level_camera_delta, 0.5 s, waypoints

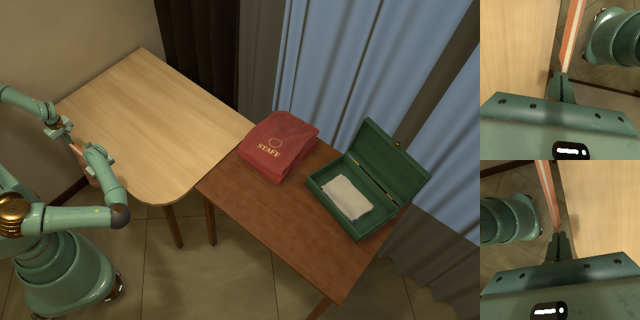R -573 1467 864, -15 97 21, 67 -6 74, 2. L -767 1468 1032, 11 99 -2, -65 6 -76, 2. Base. Camera 1615, 1 84 54, 100 -2 0

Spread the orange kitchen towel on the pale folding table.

R506525508495500497502 L508525507501500504498 B500500500
